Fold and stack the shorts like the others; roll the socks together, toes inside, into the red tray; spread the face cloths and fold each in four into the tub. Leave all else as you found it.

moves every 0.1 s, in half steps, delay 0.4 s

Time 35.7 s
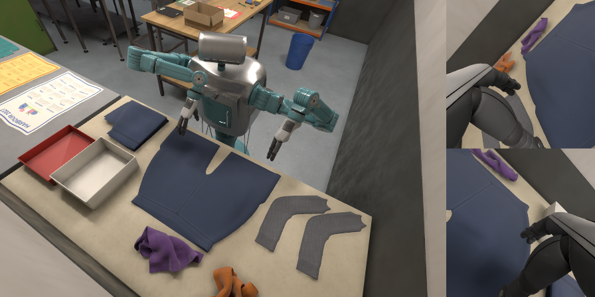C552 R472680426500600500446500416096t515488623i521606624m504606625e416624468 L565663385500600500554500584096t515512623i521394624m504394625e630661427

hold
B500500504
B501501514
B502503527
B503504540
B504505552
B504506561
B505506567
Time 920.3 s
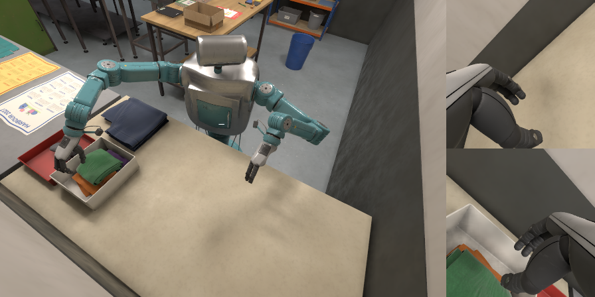C552 R365682368495599491451490413045t515517625i521577626m504577626e379641467 L540671359490598482546521586055t515488624i521418625m505418625e616665412

R500500500
hold
hold
hold
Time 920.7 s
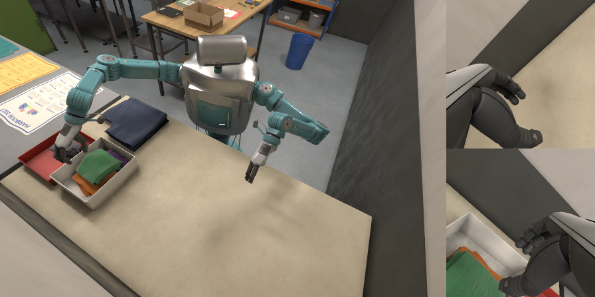C552 R368674372495599491451489414054t515512625i521581626m504581626e378639470 L540671359490598482546521586055t515488624i521418625m505418625e616665412

hold
R501500499
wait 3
R503496503t500499500i500501500m500501500 Lt500502500i500498500m500498500
R506492505t500498500i500502500m500502500 Li500497500
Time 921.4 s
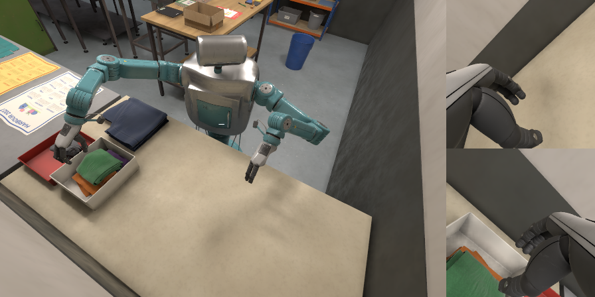C552 R368674372495599491451490413055t515512625i521582626m504581626e378639470 L540671359490598482546521586055t515488624i521418625m505418625e616665412

R512484511499498501500t500497500i500503500m500503500 Lt500503500i500496500m500497500
R521480516499496501500t500498500 Li500498500
R527474521499496501500t500496500i500504500m500504500 Lt501504500i500497500m500496500
R533472524499496501500t500498500i500502500 Lt501502500m500498500
R534472525499494501500t500495500i500505500m500505500e496486526 Lt500504500i500496500m500496500
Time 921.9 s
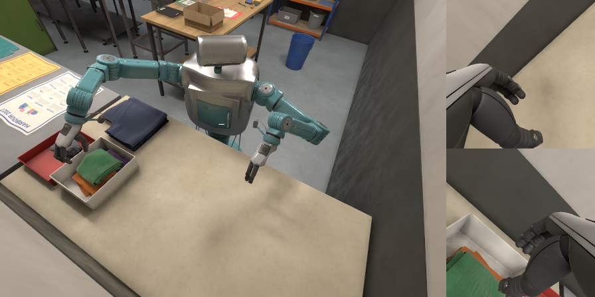C552 R369673372495599491451490413056t515511625i521582626m504582626e378638470 L540671359490598482546521586058t515489624i521417625m505417625e616665412

R534474525t500497500i500502500m500503500 Lt500502500i500498500m500498500
R537478525499496499500t500494500i500506500m500505500 Lt500505500i500496500m500496500
R540480525497494500500t500497500i500503500m500503500 Lt500502500i500498500m500498500
R538482526t500494500i500506500m500505500 Lt500505500i500496500m500496500
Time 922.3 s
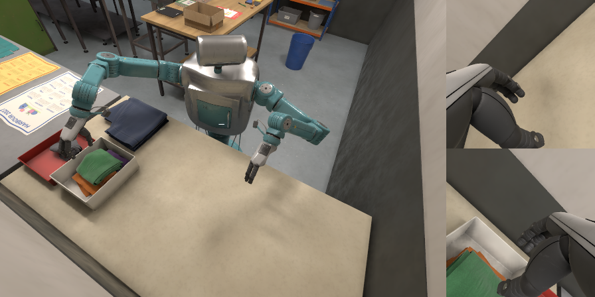C552 R374668377494599490454488412063t515508625i521586626m504586626e377637474 L540671359490598482546521586064t515493624i521414626m504413625e616665412

R540484527499496501500t500497500i500503500 Lt500502500i500498500m500498500
R541486526499494501500t500495500i500505500m500505500 Lt500505500i500496500m500496500
R541488526497492500500 Lt500502500i500498500
R541490526497492500500t500495500i500504500m500505500 Lt500504500i500496500m500495500
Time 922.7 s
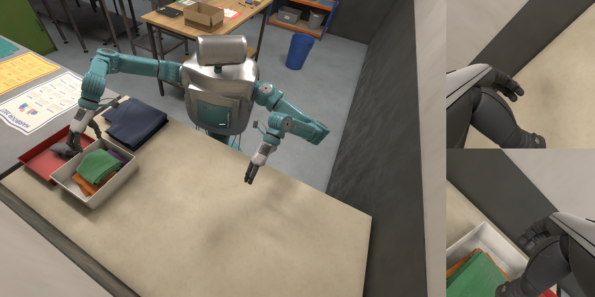C552 R383663382494599487457486411074t515503625i521591626m504591626e376635480 L540671359490598482546521586072t515496624i521410626m504410625e616665413

R541490526497494500500i500503500 Lm500497500
R543490524499494501500t500496500i500504500m501504500 Lt500504500i500496500m500496500
R543492524500494500500t501497500m501503500
R544492526499494499500t501497500i499503500m500504500e499492513 Lt500504500i500496500m500496500
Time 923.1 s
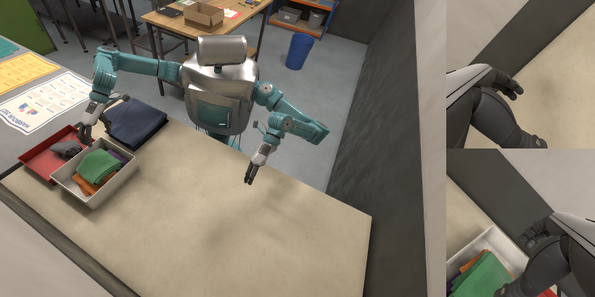C552 R391660387493599485461484409083t515498625i522596626m504596626e376635482 L540671359490598482546521586079t515500624i521406626m504406625e616665412

R544494526497494500500t500497499i499503499m500504499e499492513 Li500498500
R544494523497494500500t500497499e501492508 Lt500504500i500497500m500496500
R542494522499494501500t500497499i500503499m500503500
R540496522499494501500t500498499 Lt500503499i500497499m500496500
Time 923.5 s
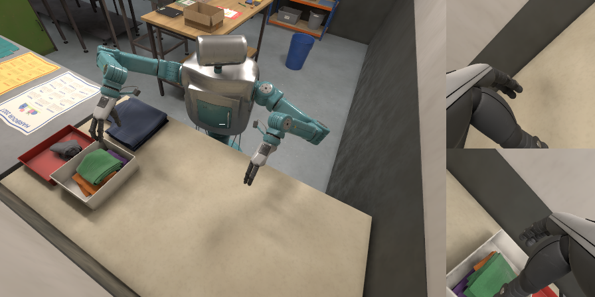C552 R401658393494598483466482408094t515492624i522601626m504601626e375634485 L540671359490598482546521586088t515505624i521402626m504402625e616665413

R534498519t500499500
R523500513499498499500t500499500m500501500 Lt500503499i500497499m500496500
R515500508500498500500t500499500 Lm500498500
R507500504500498500500
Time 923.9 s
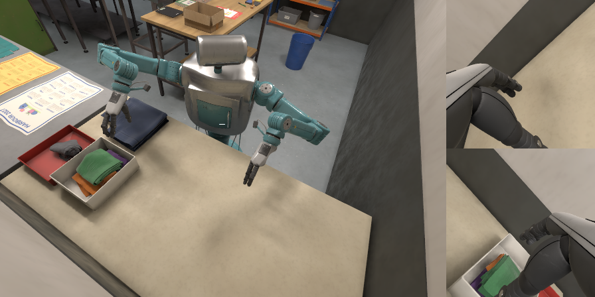C552 R410657398493598481470480407096t515489623i521603625m504605625e376632486 L540671359490598482546521586096t515509624i522398625m504398626e616665412

Ri500501500
hold
hold
hold
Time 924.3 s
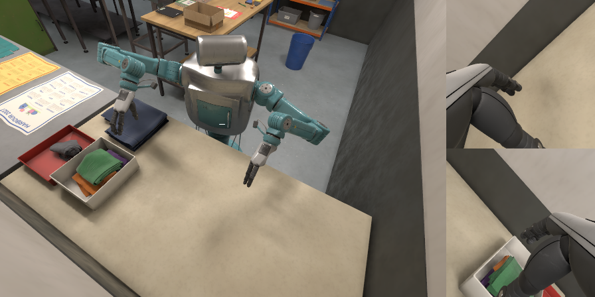C552 R414657401494598480471479406096t515488623i521605625m504606625e376632486 L540671359490598482546521586096t515512623i522397625m504394626e616665412

hold
hold
L503500500
hold
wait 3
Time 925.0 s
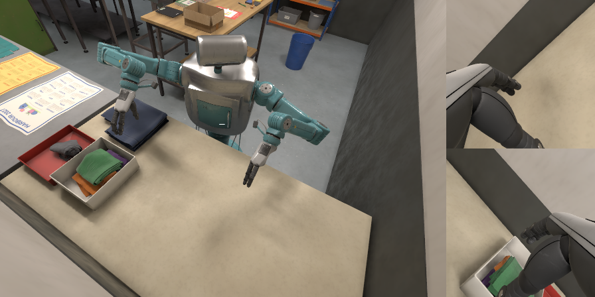C552 R415657401494598480472479406096t515488623i521606624m504606625e376632486 L540671359490598482546521586096t515512623i522395624m504394626e616665413

hold
hold
hold
hold
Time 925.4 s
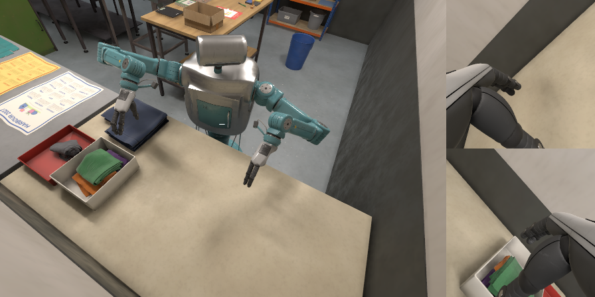C552 R415657401494598480472479406096t515488623i521606624m504606625e376632486 L540671359490598482546521586096t515512623i522395624m504394626e616665413

hold
hold
hold
hold
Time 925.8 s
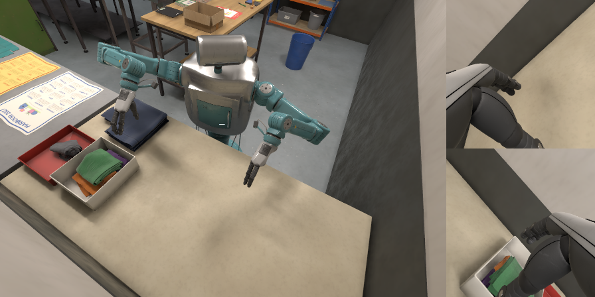C552 R415657401494598480472479406096t515488623i521606624m504606625e376632486 L541671359490598482546521586096t515512623i522395624m504394626e616665413

done
